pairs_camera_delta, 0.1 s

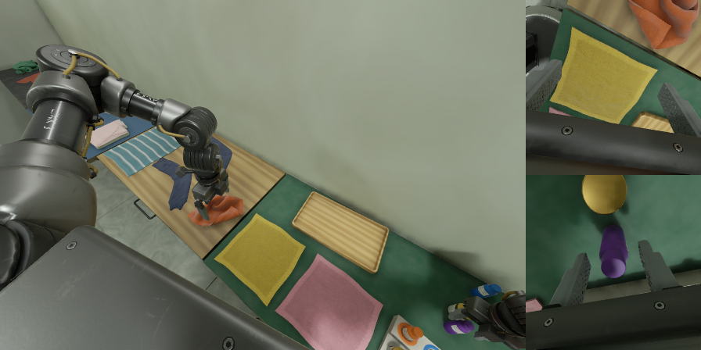R 603 447 595, 0 67 74, 70 53 -48, 56. L -154 90 666, 0 67 75, 42 -68 61, 110. Base. Head 25 48. Camera 816, 0 -67 -75

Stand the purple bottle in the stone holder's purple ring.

R: position x=+0 y=+12 z=+14 rotation rx=+0.2 ry=+0.1 rz=-0.1 | L: position x=+0 y=+0 z=+0 | base forward=+0 left=+0 turn_left=+0.0
